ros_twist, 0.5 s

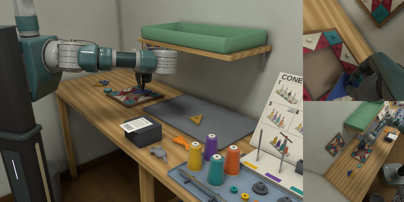R 549 -267 71, 0 -1 -100, 99 -16 0, 1, tips 16 35 124, 16 58 125, 7 45 63, -10 42 56, -22 42 51. Base. Camera -732 -727 558, 88 28 -39, 29 -96 -3

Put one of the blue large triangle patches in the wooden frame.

twist: {linear: {x: 0.039, y: 0.070, z: -0.013}, angular: {x: -0.01, y: 0.00, z: 0.43}}
gripper: {position: 0.000}
thumb: {thumb_x: 0.000, thumb_y: 0.000, thumb_z: 0.000}
index: {index_x: 0.000, index_y: 0.000, index_z: 0.000}
middle: {middle_x: 0.000, middle_y: 0.000, middle_z: 0.000}
ring: {ring_x: 0.000, ring_y: 0.000, ring_z: 0.000}
little: {little_x: 0.000, little_y: 0.000, little_z: 0.000}
cmd_vel: {linear: {x: 0.000, y: 0.000}, angular: {z: 0.000}}
